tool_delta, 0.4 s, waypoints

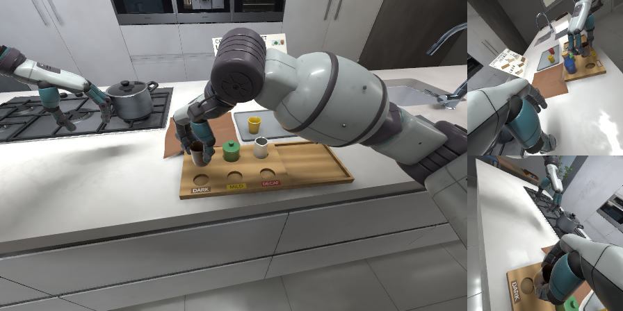R -92 312 365, 1 100 0, -77 1 64, 38, tips 21 28 153, 30 85 155, 6 87 155. L -425 282 466, 0 100 0, -82 0 -58, 64, tips 22 -16 153, 30 -101 154, 6 -100 154. Base. Head 0 42. Camera 1361, 0 67 74, 100 0 0

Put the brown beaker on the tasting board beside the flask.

R514502552500500500485t502523495i499486497m500491498 L500499500500500500499t500500500i500500500m500500500 B500500500
